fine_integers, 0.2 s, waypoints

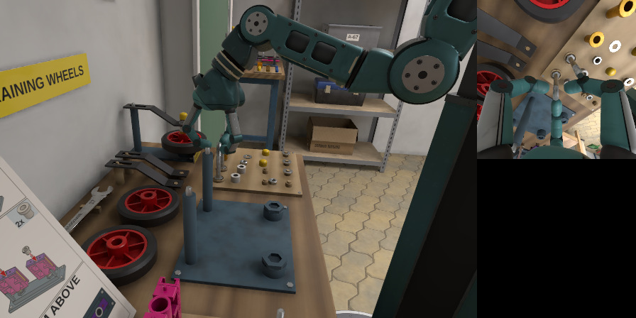R 357 -304 70, 0 0 -100, -90 44 0, 28, tips 0 -22 137, 19 11 136, -19 11 137. Base. Camera 615 218 329, -46 -78 -43, -87 49 4
35697,-30406,7036,-16694,26606,14,2753,0,-2174,13686,1913,1105,13646,-1937,1118,13678,0,0,0

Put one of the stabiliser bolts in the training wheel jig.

35649,-30416,6612,-16723,26588,-28,2743,0,-2252,13696,1918,1088,13666,-1933,1104,13685,17,0,1
